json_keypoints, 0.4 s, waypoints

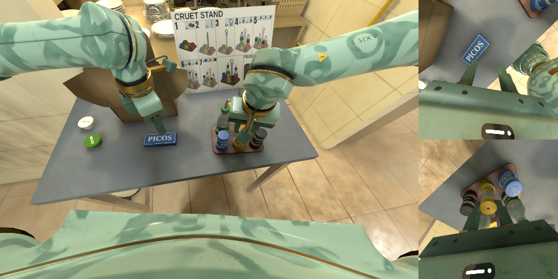R 397 -95 116, 18 -2 -98, 15 99 1, 36. L 381 160 152, 0 -1 -100, -81 -59 1, 47. Base. Camera 145 3 468, 51 2 -86, 4 -100 0
{"right": {"points": [375.7, -92.2, 234.5, 392.5, -122.3, 116.2, 401.1, -67.2, 116.5]}, "left": {"points": [381.4, 160.4, 271.8, 354.0, 140.0, 152.0, 408.0, 179.4, 151.6]}, "base": [0.0, 0.0, 0.000]}

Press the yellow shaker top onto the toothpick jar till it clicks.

{"right": {"points": [376.1, -92.2, 227.5, 393.6, -117.4, 109.3, 400.6, -72.1, 109.5]}, "left": {"points": [381.4, 160.4, 271.8, 354.0, 140.0, 152.0, 408.0, 179.3, 151.5]}}
